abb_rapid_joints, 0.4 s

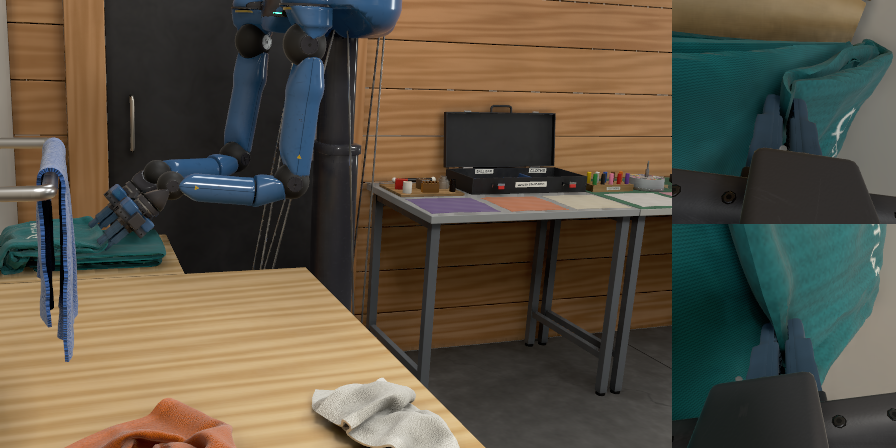R joints -31 7 87 -30 -52 -50, 594 -8 860, 77 1 -63, 63 0 77, 9. L joints -8 -2 97 -9 -45 101, 594 172 859, 77 1 -63, 63 0 77, 9. Torso joints 709. Base. Camera 844 2135 1384, -40 -88 -23, -91 41 4
T_ROB_R: MoveAbsJ [-31.0,6.8,87.2,-29.9,-51.5,-49.5], vmax, fine, tool0;
T_ROB_R: g_MoveTo 8.6;
T_ROB_L: MoveAbsJ [-7.6,-2.0,97.1,-8.9,-45.0,101.2], vmax, fine, tool0;
T_ROB_L: g_MoveTo 8.8;
Set_torso [709.0];
Set_base [0.0,0.0,0.0];

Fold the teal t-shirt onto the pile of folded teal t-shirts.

T_ROB_R: MoveAbsJ [-33.9,4.1,91.2,-32.2,-55.0,-46.8], vmax, fine, tool0;
T_ROB_R: g_MoveTo 4.3;
T_ROB_L: MoveAbsJ [-7.0,-5.6,101.9,-7.4,-46.4,99.5], vmax, fine, tool0;
T_ROB_L: g_MoveTo 6.5;
Set_base [0.0,0.1,0.0];
